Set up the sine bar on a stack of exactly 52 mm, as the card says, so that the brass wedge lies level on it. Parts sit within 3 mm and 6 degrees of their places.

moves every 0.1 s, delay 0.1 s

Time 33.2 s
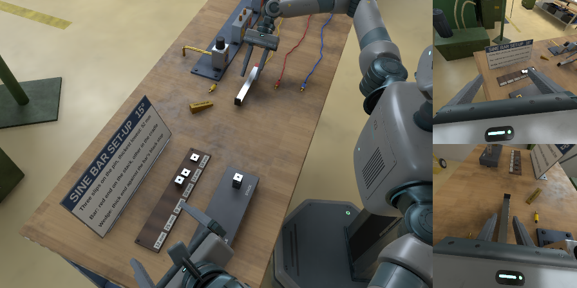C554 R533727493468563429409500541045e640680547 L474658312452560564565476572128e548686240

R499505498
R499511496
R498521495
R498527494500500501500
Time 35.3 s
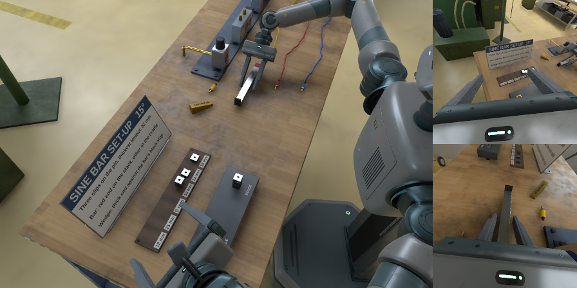C554 R532738491468563429409500541045e637680547 L474658312452560564565476572128e548686240

R501499499500500500460
R501499500500500500490
R501495500500500500490
R501489500500500500490
R501476499
R501457499
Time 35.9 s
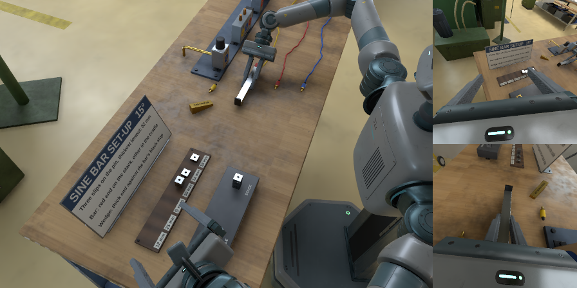C554 R532738491468563429409500541025e637680547 L474658312452560564565476572128e548686240

R500442494
R499430486
R496434472501500500500
R493445455502500500500
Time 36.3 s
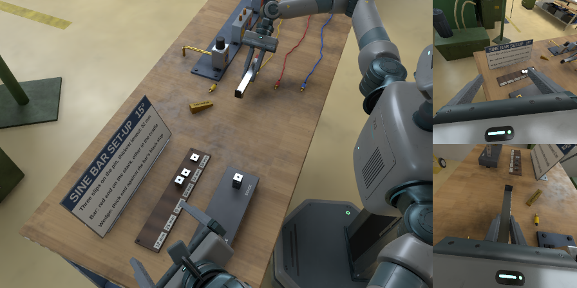C554 R532724490469564430409500541025e638679547 L474658312452560563565476572128e548686240

R491463440503499499500
R489478430502499499500
R488487426502499499500e452491499 Le499500500
R488492425502500499500e447489496
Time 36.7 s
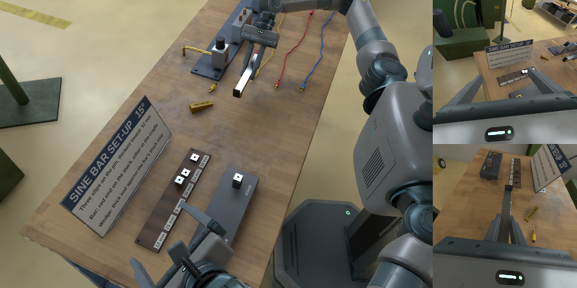C554 R529711475469566432409500541025e630677547 L474658312452560563565476572128e548686240

R488494424503500499500e442484494
R489495424503500499500
R489496424503499499500
R488496424503499499500
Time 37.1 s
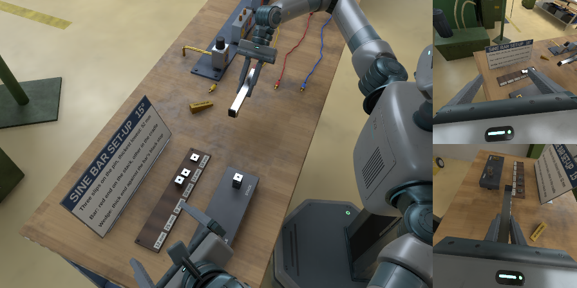C554 R524710452470569434409500541025e613673546 L474658312452560563565476572128e548686240

R488496424503499499500
R488495424503499499500e420474466
R488495423503500499500e420472460
R488495423503500499500e421470453
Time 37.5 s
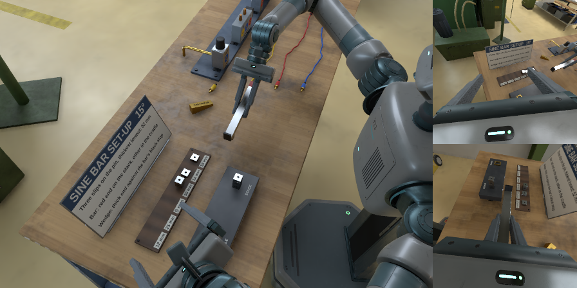C554 R520710429472572437409500541025e590667539 L474658312452560563565476572128e548686240

R488496423503500499500e423472447
R488495424503499499500e427473442
R488496425503499499500e431476437
R487495425503499499500e435478431
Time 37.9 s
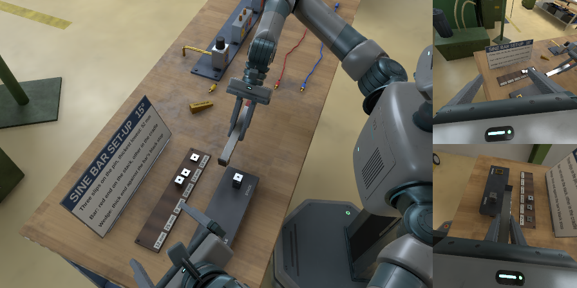C554 R516710405473575440409500541025e566658524 L474658311452560563565476572128e548686240

R487495425503500499500e440480427
R487495424503500499500e446481426
R487496425503500499500e452482423
R487496425503500499500e457485421
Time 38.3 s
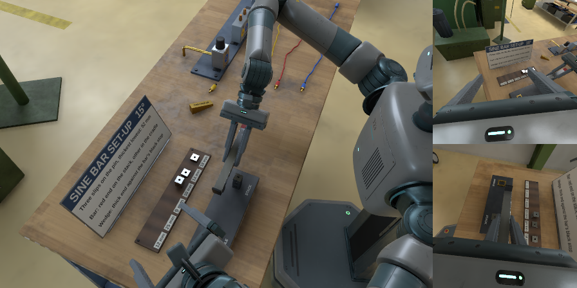C554 R511709382475578443409500541025e547651503 L474658311452560564565476572128e548686240

R488501430503500499500e463492424
R489510438e470498432
R492517453501500500500
R495520471
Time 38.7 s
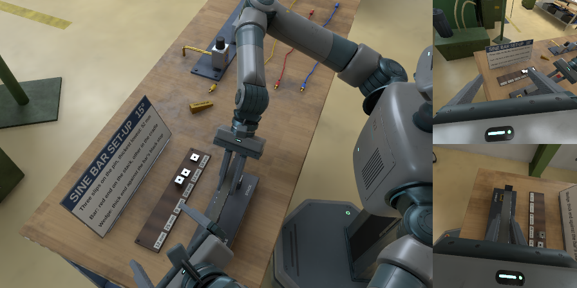C554 R508710359476581446409500541025e534647480 L474658311452560564565476572128e548686240

R497516487
hold
hold
R500499501
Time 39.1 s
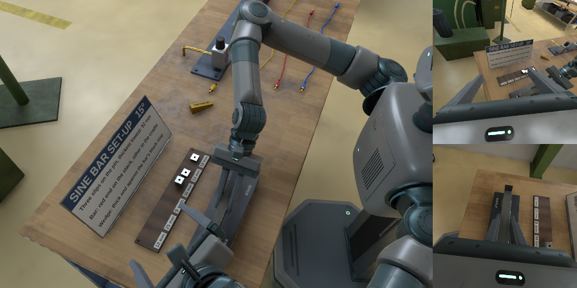C554 R506717352476581446409500541025e530650472 L474658311452560564565476572128e548686240

hold
R501497501
hold
hold
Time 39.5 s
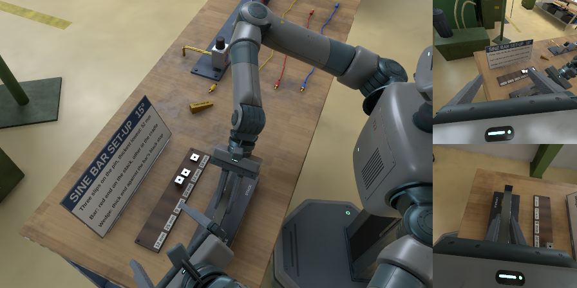C554 R506717352476581446409500541025e530650472 L474658311452560564565476572128e548686240

hold
R502496503
hold
R502496503
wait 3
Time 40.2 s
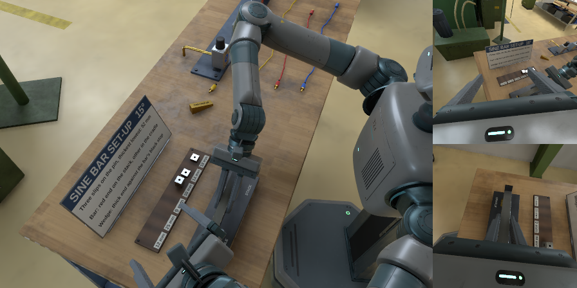C554 R506717352476581446409500541025e530650472 L474658311452560564565476572128e548686240

R502500501
R502505501
R502509501
R502510502
R502508502
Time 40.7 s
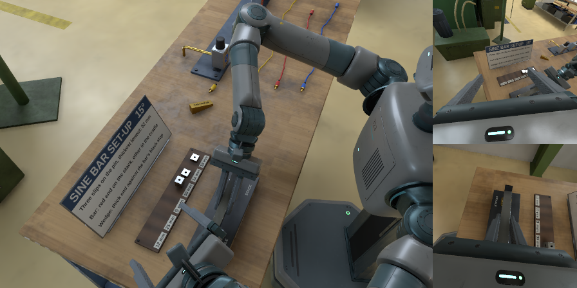C554 R506720352476581446409500541025e530652472 L474658311452560564565476572128e548686240

R502506502
hold
hold
hold
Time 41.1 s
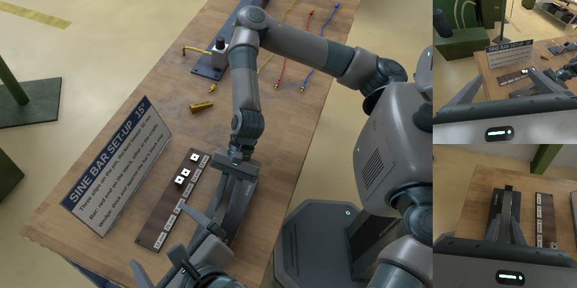C554 R506723352476581446409500541025e529654472 L474658311452560564565476572128e548686240

hold
R501499501500500500518
hold
R502501502500500500500
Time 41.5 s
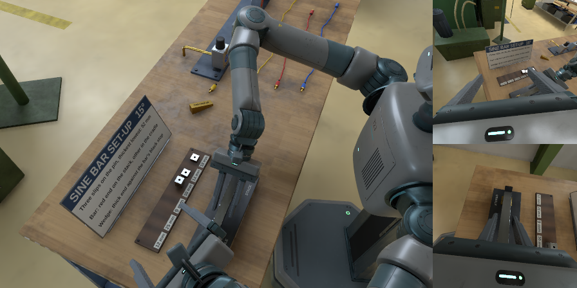C554 R506722352476581446409500541043e529654472 L474658311452560564565476572128e548686240

R501502501
R501500501
R501494501
R502485502
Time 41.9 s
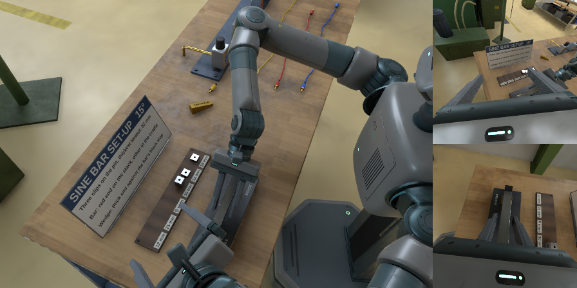C554 R506723352476581446409500541043e529654472 L474658311452560564565476572128e548686240

R502470503e506481503
R503457506e509475506
R500449515499502500500e514471515
R498450527498504501500
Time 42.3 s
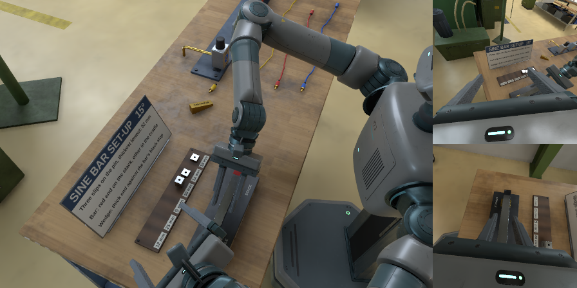C554 R506714353476581446409500541043e531650473 L474658311452560564565476572128e548686240

R494462545497507502500
R491475561497509502500
R488487572496511503500e532505564
R487493576496512503500e536510566
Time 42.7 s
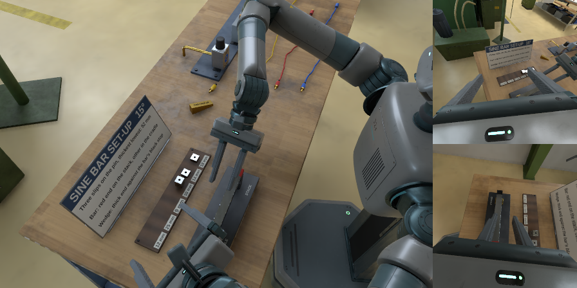C554 R504703366471579446412500547043e537644484 L474658311452560564565476572128e548686240

R487497577496512503500e539513565
R487499577496512503500e542517563
R487501577496512503500e544519560
R487503578496512503500e546522556
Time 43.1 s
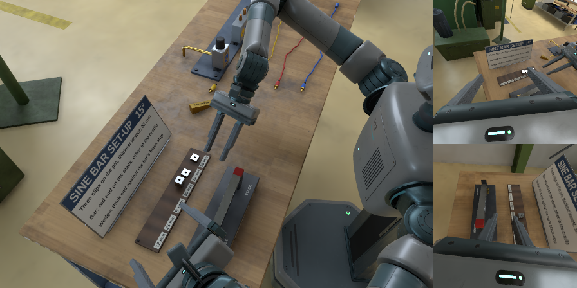C554 R500702390461575447419499558043e549647504 L474658311452560564565476572128e548686240

R487505578497512503500e548522553
R487507578497513503500
R487509578497513504500
R488511577497513504500
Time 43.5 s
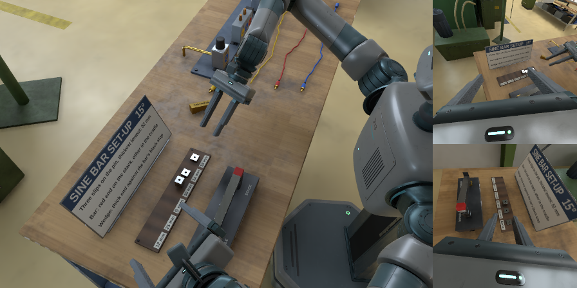C554 R495704413452572449427499568043e564654522 L474658311452560564565476572128e548686240

R488513577497512504500e552527538
R488514577497512504500e551523532
R487516576497512504500
R487519576497512504500
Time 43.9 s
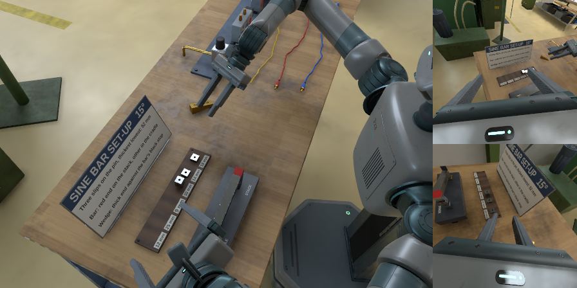C554 R491708437443568454436499577043e580662534 L474658311452560564565476572128e548686240

R488522574497512504500
R489526570497512503500
R491534557498510503500
R493540543498507502500
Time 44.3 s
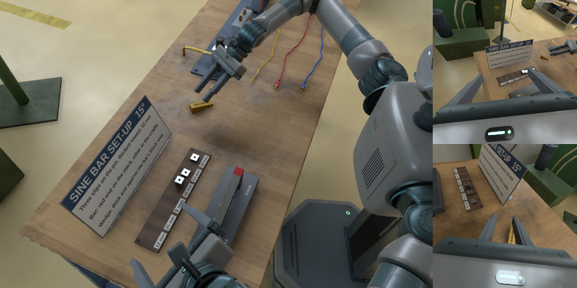C554 R487715459435564459446500584043e595670541 L474658312452560564565476572128e548686240

R497539525e511511504
R499531514e503508501
R500519505
hold
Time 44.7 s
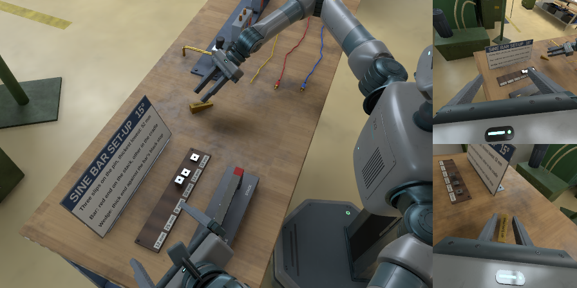C554 R486726468432562461450500587043e600674543 L474658312452560564565476572128e548686240

hold
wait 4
R501499499
R501499498
hold
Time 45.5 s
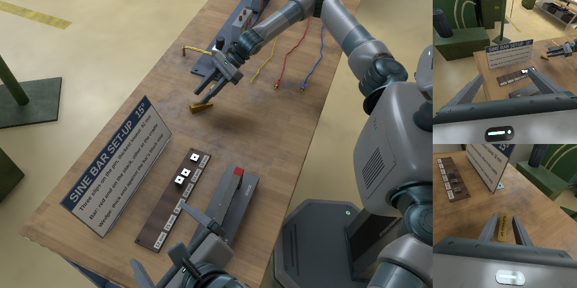C554 R486728468432562461450500587043e600675543 L474658312452560564565476572128e548686240

hold
hold
hold
R500505499501501500500
R498512499
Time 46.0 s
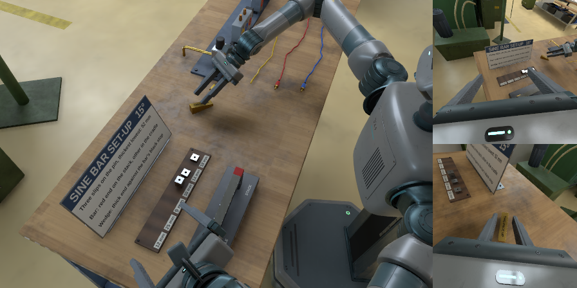C554 R486728468432562461450500587043e600675543 L474658311452560564565476572128e548686240

R497521498
R496528497
R497527498
R499523499
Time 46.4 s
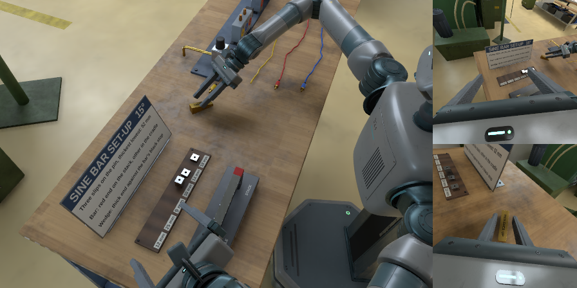C554 R485733467432563462451500587043e598677543 L474658311452560564565476572128e548686240

R500513499
R501507499
hold
hold
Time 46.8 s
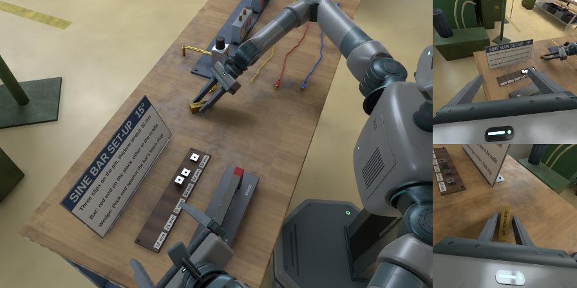C554 R484739467432563462451500587043e597679542 L474658312452560564565476572128e548686240

hold
hold
R501499500500500500460
R501499500500500500460
R501499500500500500464
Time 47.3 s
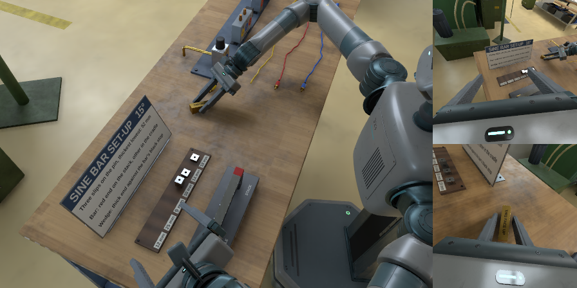C554 R484739467432563462451500587036e597679542 L474658311452560564565476572128e548686240

hold
R501495500
R501489500
R501476500
R501459499e502485500
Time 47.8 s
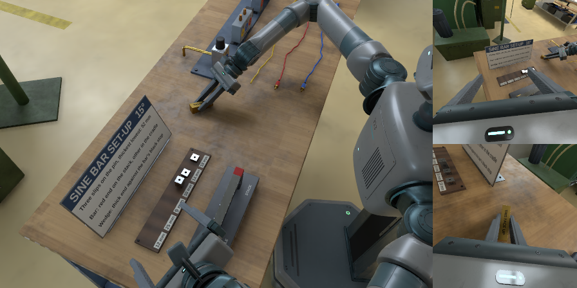C554 R484739467432563462451500587024e597679542 L474658312452560564565476572128e548686240

R501444495e501481500
R502434487500499501500e497475498
R504436473501496500500e485476493
R506446455502494499500e474475489
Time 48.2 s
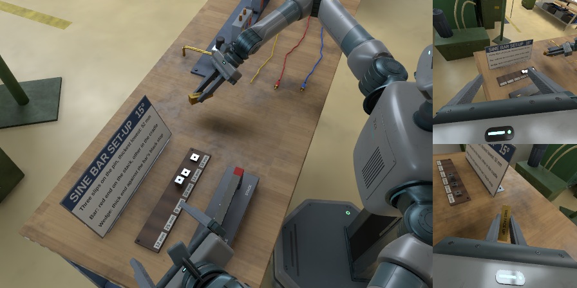C554 R484723465432563462451500587024e598674542 L474658312452560564565476572128e548686240

R508461440503491498500
R509476430503490498500
R510486425503489497500
R511491423503489497500e447481471
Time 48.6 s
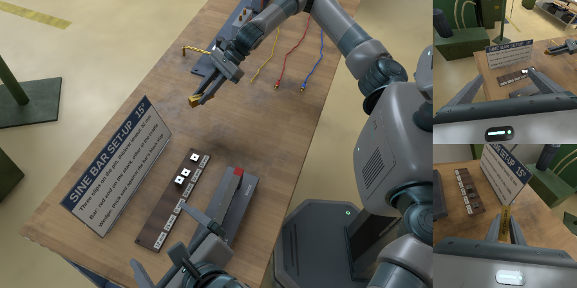C554 R486711448437566458444498583024e588667538 L474658311452560564565476572128e548686240

R511494422503489497500e445482467
R511494422503489498500e445482463
R511495422503489498500e445481458
R511495423503489497500e446481454
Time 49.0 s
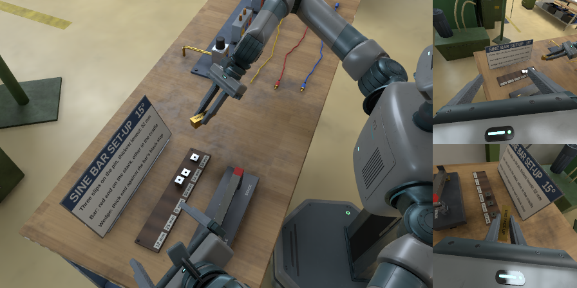C554 R488710424445569454434497575024e572661529 L474658311452560564565476572128e548686240

R511495423503489497500e448480451
R511494423503489497500e449484447
R512494423502489497500e452484444
R512494423502489497500e455485441
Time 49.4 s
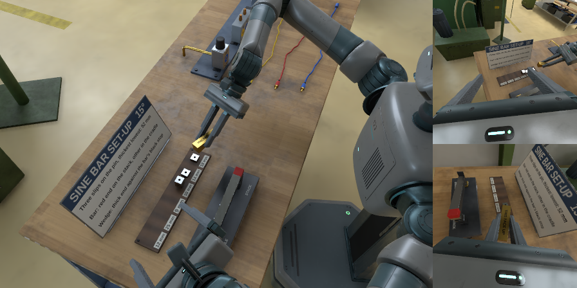C554 R491709400453573451426497567024e555655514 L474658311452560564565476572128e548686240

R512494424502489498500e458486437
R512494424503489498500e461486435
R511494424503489498500e464488433
R511494424503489497500e468489431
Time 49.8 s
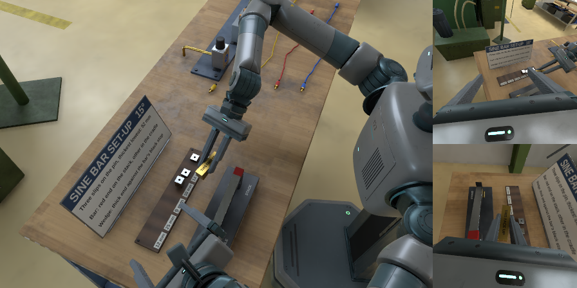C554 R494708376461576448419498558024e542650496 L474658311452560564565476572128e548686240

R511494425503489497500e471493430
R512494425502489497500e475495430
R511500430502490498500e478501433
R510509437502491498500e481507439
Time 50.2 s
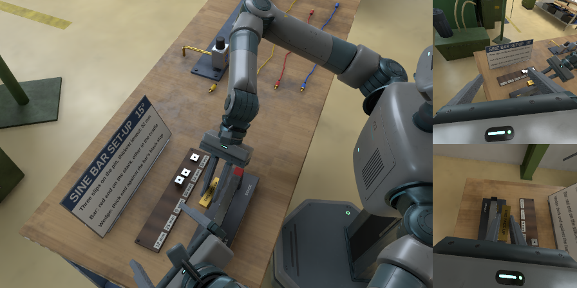C554 R497707352470579447412499548024e532647474 L474658311452560564565476572128e548686240

R508517452501493499500e485513452
R506520470e490514469
R504517486
hold
